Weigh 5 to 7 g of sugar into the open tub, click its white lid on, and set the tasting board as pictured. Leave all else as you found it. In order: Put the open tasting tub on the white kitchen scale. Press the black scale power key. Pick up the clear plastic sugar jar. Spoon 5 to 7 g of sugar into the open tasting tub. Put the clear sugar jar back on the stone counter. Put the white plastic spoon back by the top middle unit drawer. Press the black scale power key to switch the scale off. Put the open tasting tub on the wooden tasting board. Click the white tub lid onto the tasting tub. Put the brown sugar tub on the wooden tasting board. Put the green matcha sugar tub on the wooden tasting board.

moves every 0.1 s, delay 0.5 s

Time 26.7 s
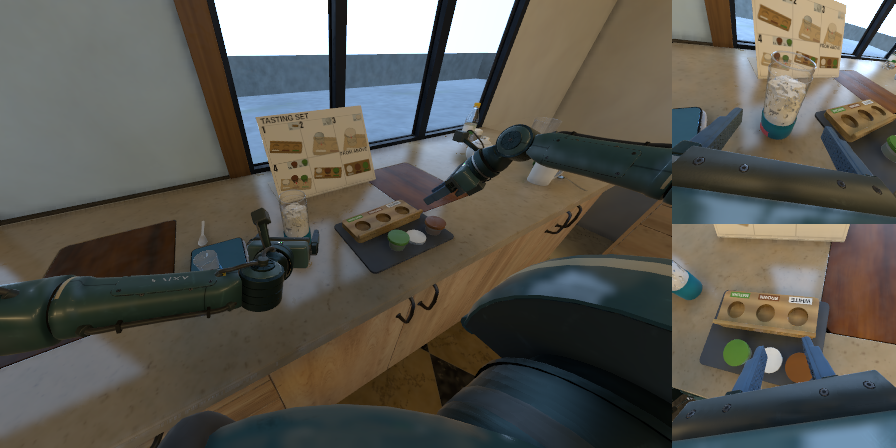C538 R568579390452578539563500577050e616532297 L471587358501534594600500499110e405548275

hold
hold
hold
L500501505
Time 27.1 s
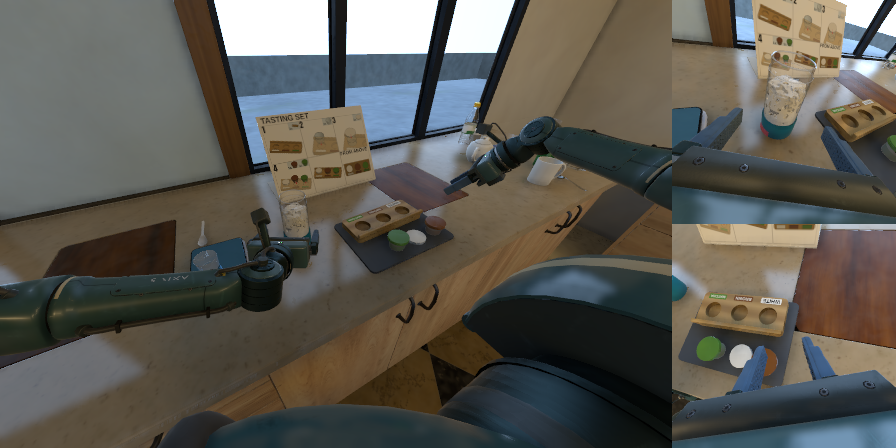C538 R580577397451577540563500578050e614535300 L471587358501534594600500499110e405548275

L499503511
L500505518
L500507525
L500507527500500499500e513502507
L500507527
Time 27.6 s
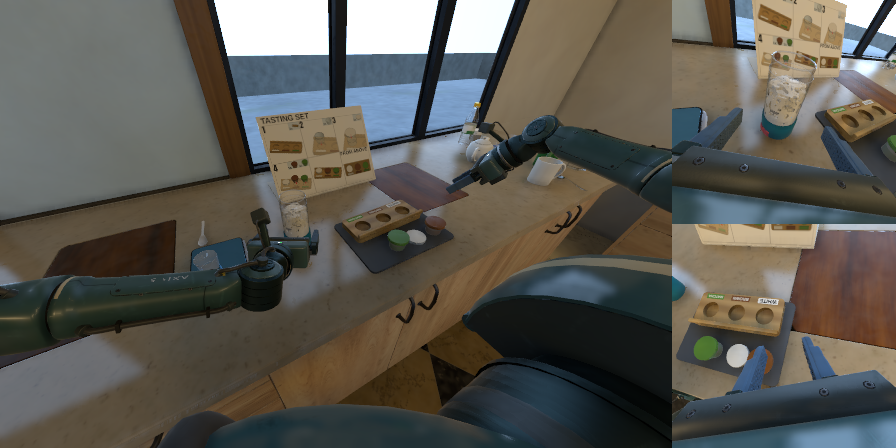C538 R582577398451577540563500578050e614536302 L471587358501534594600500499110e405548275

L500506525
L501505522
L501503516
L500503510
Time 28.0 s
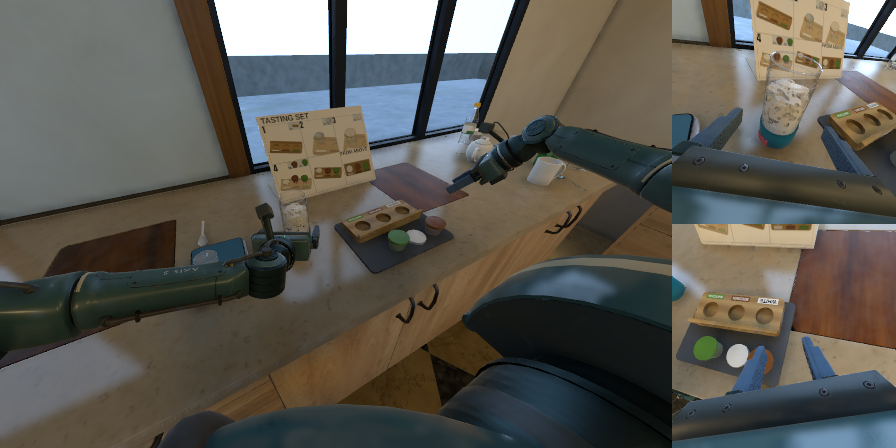C538 R582577398451577540563500578050e614536302 L470589365501534594600500499110e408550277

hold
L499500501
L500499500500500500460
L500500500500500500460
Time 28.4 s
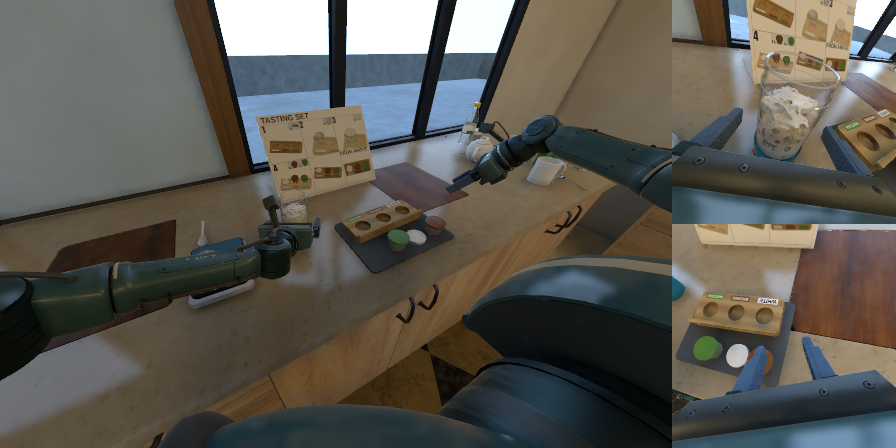C538 R582577398451577540563500578050e614536301 L470592377501534594600500499110e415552280

L500500500500500500460
L500500500500500500460
L500500500500500500460
L500500500500500500460
